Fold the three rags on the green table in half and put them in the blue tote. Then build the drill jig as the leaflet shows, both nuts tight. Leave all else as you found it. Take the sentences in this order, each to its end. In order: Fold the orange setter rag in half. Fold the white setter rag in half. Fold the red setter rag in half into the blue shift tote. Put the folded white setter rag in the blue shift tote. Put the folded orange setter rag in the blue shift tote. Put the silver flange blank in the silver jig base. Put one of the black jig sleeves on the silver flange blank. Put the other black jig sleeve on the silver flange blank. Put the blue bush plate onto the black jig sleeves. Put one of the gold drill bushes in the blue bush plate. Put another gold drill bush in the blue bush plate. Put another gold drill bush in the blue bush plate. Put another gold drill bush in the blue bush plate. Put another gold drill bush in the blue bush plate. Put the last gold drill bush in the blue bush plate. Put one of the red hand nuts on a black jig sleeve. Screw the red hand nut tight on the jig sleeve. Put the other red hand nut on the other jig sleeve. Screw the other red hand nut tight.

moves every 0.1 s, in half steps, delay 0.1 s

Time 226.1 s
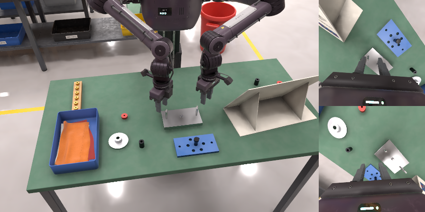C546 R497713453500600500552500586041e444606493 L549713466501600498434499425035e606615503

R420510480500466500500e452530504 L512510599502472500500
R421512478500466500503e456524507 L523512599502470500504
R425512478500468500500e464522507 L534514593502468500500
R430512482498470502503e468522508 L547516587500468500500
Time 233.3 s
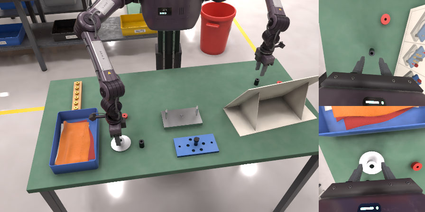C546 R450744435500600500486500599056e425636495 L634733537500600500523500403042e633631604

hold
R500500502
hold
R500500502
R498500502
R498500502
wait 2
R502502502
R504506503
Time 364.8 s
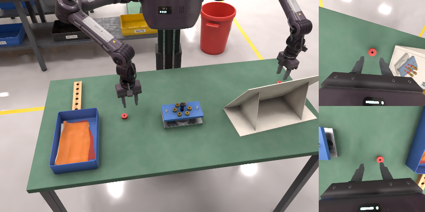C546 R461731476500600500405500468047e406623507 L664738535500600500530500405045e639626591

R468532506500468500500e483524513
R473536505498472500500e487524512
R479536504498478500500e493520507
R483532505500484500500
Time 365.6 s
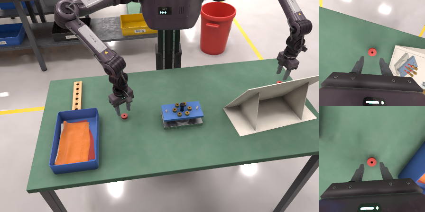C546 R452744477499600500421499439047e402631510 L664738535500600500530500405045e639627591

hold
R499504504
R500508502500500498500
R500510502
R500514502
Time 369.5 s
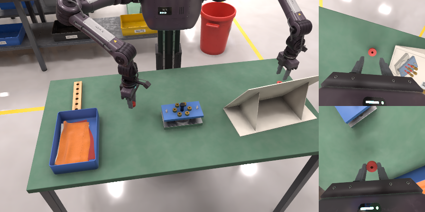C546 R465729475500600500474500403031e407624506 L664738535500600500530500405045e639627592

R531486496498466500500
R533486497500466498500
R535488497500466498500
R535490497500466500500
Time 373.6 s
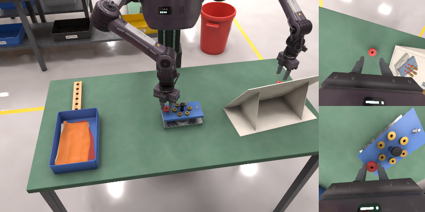C546 R505733469500600500589500455031e445623489 L664739535500600500530500405045e639627591

R498504502
R498504502
R498504502
R498504502
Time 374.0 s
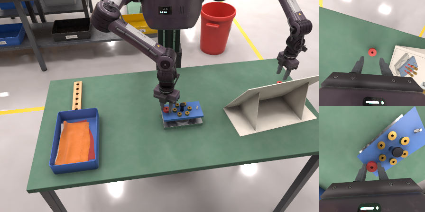C546 R505734469500600500589500455031e445623489 L664739535500600500530500405045e639627591

hold
R498504502
hold
R498500502
hold
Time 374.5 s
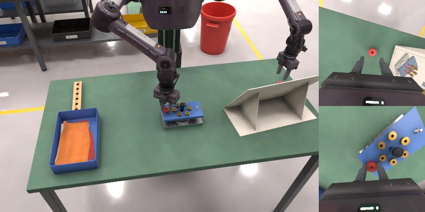C546 R505734469500600500589500455031e446623489 L664739535500600500530500405045e639627591

hold
hold
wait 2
R498500502500512500500
R498500502500546502500
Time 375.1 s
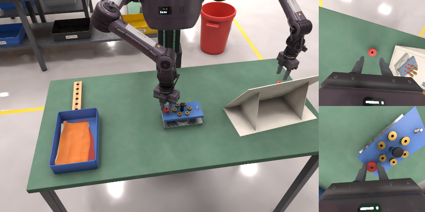C546 R505734469500600500589500455031e446623489 L664739535500600500530500405045e639627591

R498500502500576500500
R498502500500588500500
R498502500500584500500
R498502500500560500500
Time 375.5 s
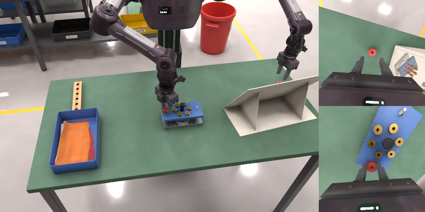C546 R505734469500600500557500418031e444628489 L664738535500600500530500405045e639627591

R498502500500538500500
R498500500500530500500
R498502500500530500500
R498502500500530500500
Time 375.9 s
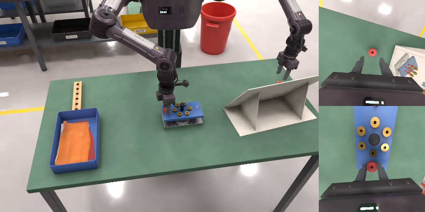C546 R505734469500600500525500403031e442631489 L664739535500600500530500405045e639627591

R498502500500538500500
R498502500500560500500
R498502500500580500500
R498502500500588500500
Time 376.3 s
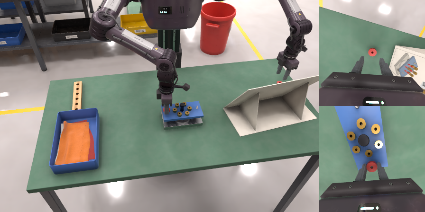C546 R505734469500600500492500400031e441633490 L664739535500600500530500405045e639627591

R498502500500590500500
R498500500498592500500
R498500500498590500500
R498500500500590500500
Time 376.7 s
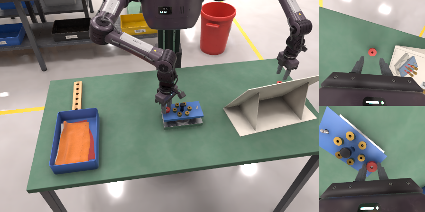C546 R505734470500600500431500427031e439639491 L664739535500600500530500405045e639627591

R498502500500590500500
R498502500498590500500
R498502500498590500500
R498500500500590500500
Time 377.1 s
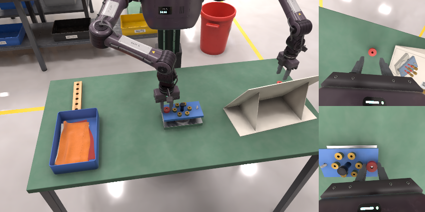C546 R505734470500600500401500487031e438644492 L664738535500600500530500405045e639627591

R498502500500590500500
R498502500500588500500
R498502500500590500500
R498500500500590500500
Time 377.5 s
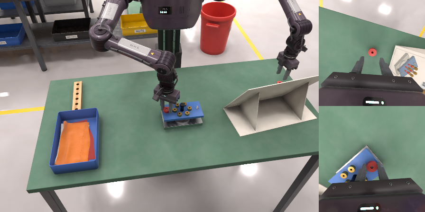C546 R505734470500600500415500552031e438648493 L664738535500600500530500405045e639627591

R496502499500590500500
R496502499500590500500
R496502499500578500500
R496502499500544500500
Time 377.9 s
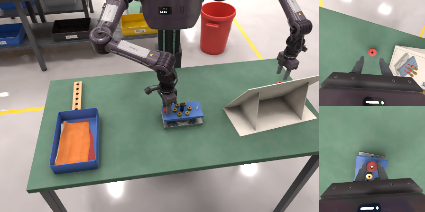C546 R505734469500600500467500594031e438653495 L664739535500600500530500405045e639627591

R496502499500514500500
hold
hold
R498502500500526500500e504476491
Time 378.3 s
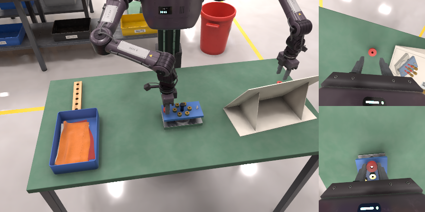C546 R505734469500600500487500599031e438654495 L664739535500600500530500405045e639627591

R498502500500552500500e507460485
R498502500500560500500e505458487
R496502499500562500500e509462487
R496502499500562500500e511462488
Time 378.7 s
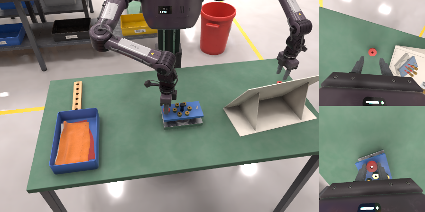C546 R505734469500600500518500598031e438647493 L664738535500600500530500405045e639627591

R496502499500562500500e510464490
R496502499500562500500e509478494
R496502499500558500500e509486496
R498502502500536500500
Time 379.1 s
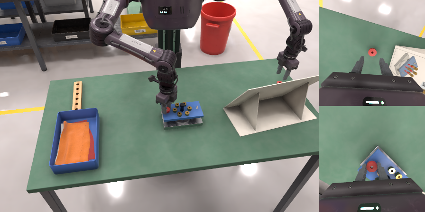C546 R505734469500600500561500579031e439640491 L664738535500600500530500405045e639627591

R498502502500514500500
hold
hold
R498498502
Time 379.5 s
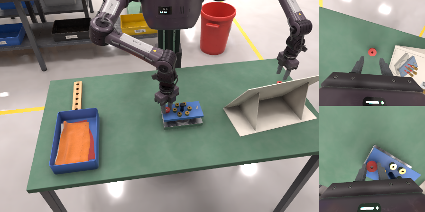C546 R505734469500600500574500568031e440639491 L664738535500600500530500405045e639627591

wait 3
R498498502500500500510
R498498502500500500509
hold
hold
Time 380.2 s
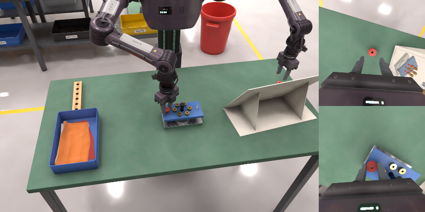C546 R505734469500600500574500568031e440639491 L664738535500600500530500405045e639627592

hold
hold
R499500504500498500500
R500500502500470500500
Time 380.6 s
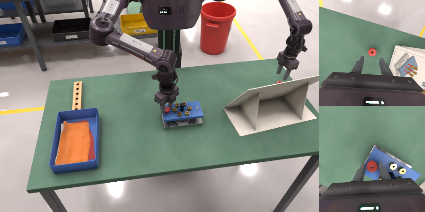C546 R505734469500600500573500568040e440639491 L664738535500600500530500405045e639627592

R498502502500436500500
R496500501500420500500
R498500502500416498500e509480496
R498498502500416498500
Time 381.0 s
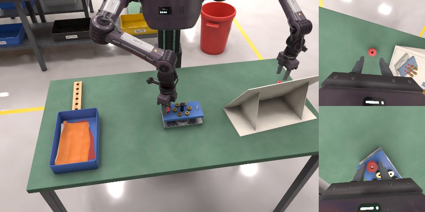C546 R505735469500600500534500594040e440637490 L664739535500600500530500405045e639627592

R497498504500416500500
R498500502498416500500e518476493
R500500502498416500500
R500498502500418500500
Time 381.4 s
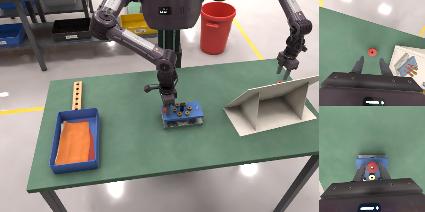C546 R505735469500600500470500595040e442632489 L664739535500600500530500405045e639627591

R498498502500418500500
R496498501500416500500
R497498504500418500500e519472498
R497498504500446500500
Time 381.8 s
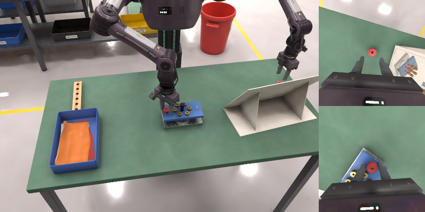C546 R505735469499600500419500559040e444627489 L664738535500600500530500405045e639627592

R498498502500480498500
hold
R498500502500500500461
hold
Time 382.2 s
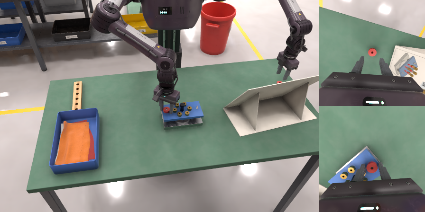C546 R505735469500600500411500545040e445624489 L664739535500600500530500405045e639627592

hold
hold
hold
hold
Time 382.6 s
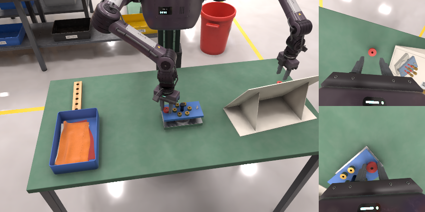C546 R505735469500600500410500545031e446624489 L664739535500600500530500405045e639627592

hold
hold
R500498502500532500500
R500498502500562500500
R500498502500572500500
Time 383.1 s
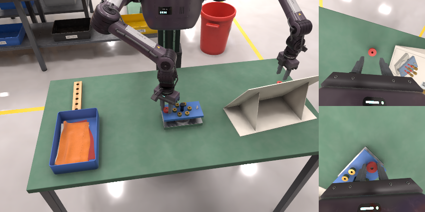C546 R505735469500600500419500559030e445625489 L664739535500600500530500405045e639627592

R500498502500572500500
R500498502500572500500e496518501
R500498502500574500500
R500498502500574500500
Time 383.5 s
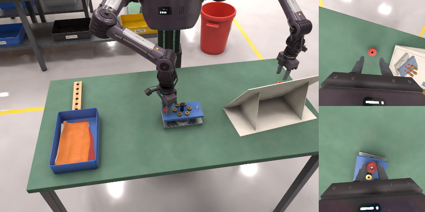C546 R505735469500600500461500592030e443630489 L664738535500600500530500405045e639627592

R500498500500572500500
R500498500500572500500
R500498500500574500500e500516502
R500498500500574500500
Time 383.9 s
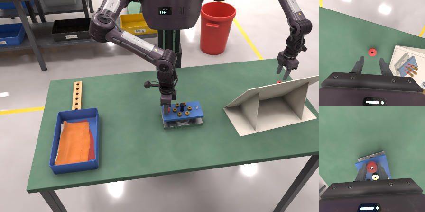C546 R505735469499600500515500599030e441635490 L664738535500600500530500405045e639627592

R500498500498572500500
R500498498498572498500
R500498498498568498500
R500498498498544500500
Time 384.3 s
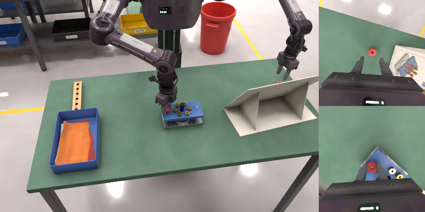C546 R505735470500600500564500577030e440639491 L664739535500600500530500405045e639627591

hold
hold
hold
R498500502500500500500
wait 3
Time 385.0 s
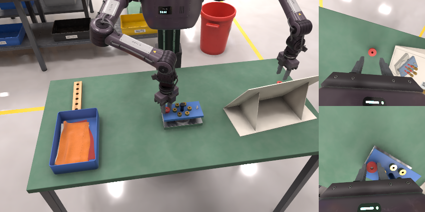C546 R505735470499600501573500568030e439640491 L664739535500600500530500405045e639627591

R498498502
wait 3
R498498502500500500510
R498498502500500500509
hold
hold
R500500502498492500500
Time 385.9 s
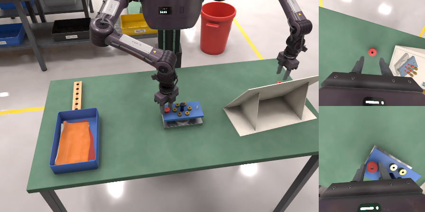C546 R505735470499600501573500568040e439640491 L664739535500600500530500405045e639627591

R500500502498462498500
R500498500500432498500
R498498500500418500500
R498498502500416500500e516476493
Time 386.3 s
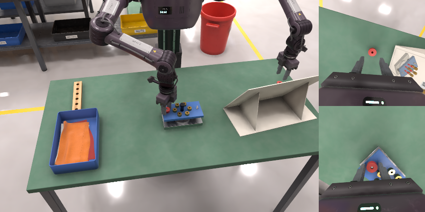C546 R505735469500600500545500589039e439639491 L664738535500600500530500405045e639627591

R497498504500416500500
R498498502498418500500
R497498504500418500500
R498498502500416500500
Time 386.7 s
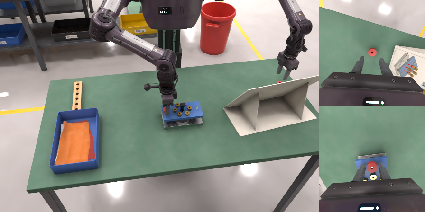C546 R505735469500600500482500598039e441634490 L664739535500600500530500405045e639627591

R498500502500416500500e517474495
R500500502500418498500
R500498502500418498500
R499498504498426500500
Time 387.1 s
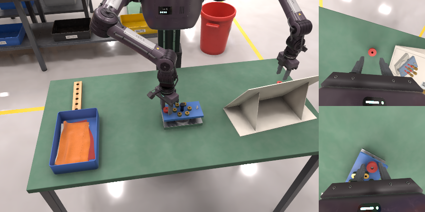C546 R505735469500600500427500569039e444629489 L664739535500600500530500405045e639627591

R497498504498456500500
R498498502500486500500
hold
R498498502500500500461
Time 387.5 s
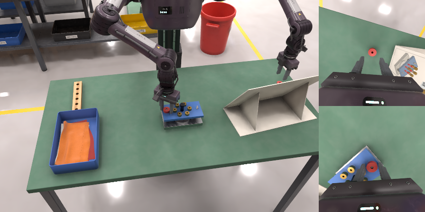C546 R505735469500600500411500546039e445626489 L664738535500600500530500405045e639627591

hold
hold
hold
hold
hold
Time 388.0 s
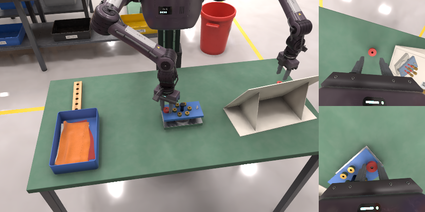C546 R505735469500600500411500546031e445626489 L664738535500600500530500405045e639627591

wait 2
R498500502500532500500
R498500502500562500500e495516503
R498500502500570500500
R498500502500572500500
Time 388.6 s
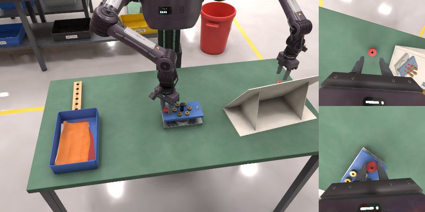C546 R505735469500600500428500570031e444628489 L664738535500600500530500405045e639627591

R498500502498572500500
R498500502500572500500e498514502
R498500502500572500500
R498500502500570500500
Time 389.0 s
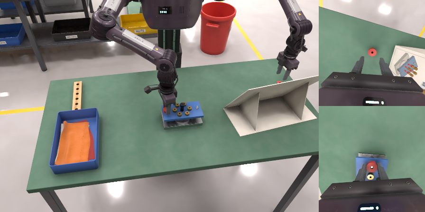C546 R505735469500600500476500597031e442632490 L664738535500600500530500405045e639626591

R498500502500570500500
R498500502500572500500
R498500502500572500500
R498500502500572500500
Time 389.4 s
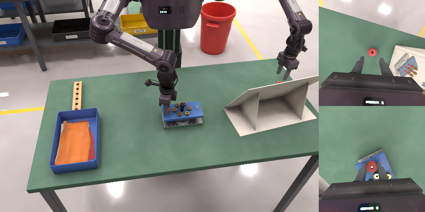C546 R505735469500600500530500595031e440637490 L664739535500600500530500405045e639626591

R498500502500570500500e500514502
R498500502500566500500
R498500502500542500500
hold
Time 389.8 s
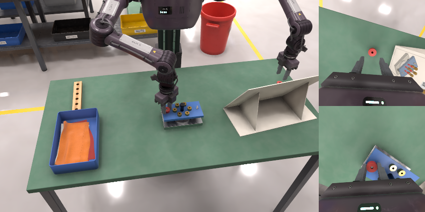C546 R505735469500600500572500569031e439640491 L664739535500600500530500405045e639627591

hold
R498500502500500500510
R498500502500500500508
hold
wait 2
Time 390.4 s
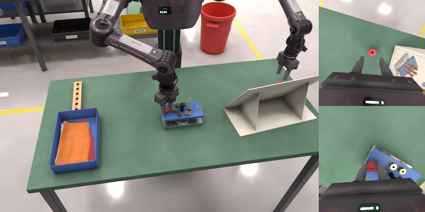C546 R505735469500600500574500567033e439641491 L664739535500600500530500405045e639627591

hold
R499498504500494500500
R499498504500464500500
R498498502500432500500
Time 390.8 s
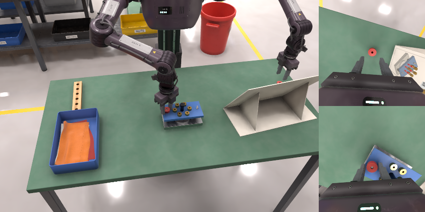C546 R505735469500600500573500569039e439641491 L664739535500600500530500405045e639627591

R498498502500418500500e511476494
R497498504500416500500
R500498502498416500500
R500498502498416498500
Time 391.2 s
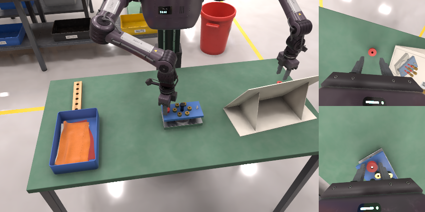C546 R505735469499600500523500597039e441637490 L664739535500600500530500405045e639626591

R498498502500418500500
R496498501500418500500e518474493
R498500502500416500500
R500498502500416500500
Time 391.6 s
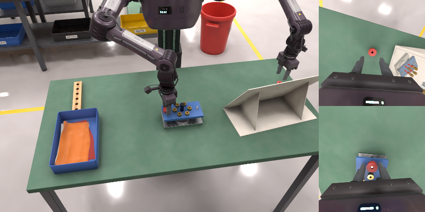C546 R505735469500600500461500592039e442632489 L664738535500600500530500405045e639627591

R499498504500416500500
R497498504500422500500
R498498502500452498500
hold
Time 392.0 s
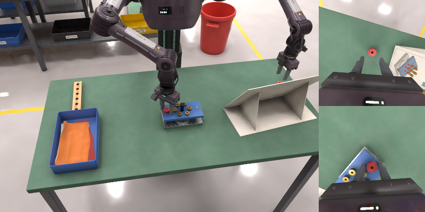C546 R505735469499600500414499551039e445627489 L664739535500600500530500405045e639627592

hold
R498500502498500500461
hold
hold
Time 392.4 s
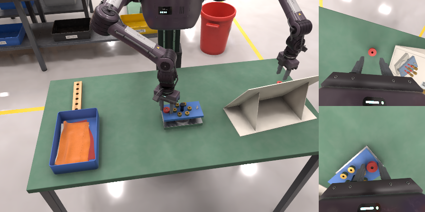C546 R505735469500600500411500545039e444627489 L664738535500600500530500405045e639627592

R498498502500502500500
hold
hold
hold
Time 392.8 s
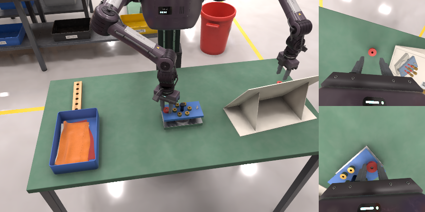C546 R505735469500600500411500546029e444627489 L664738535500600500530500405045e639627592

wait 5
R500498502500530500500e504502499
R500498502500560500500
R500498502500570500500
R500498502500572500500
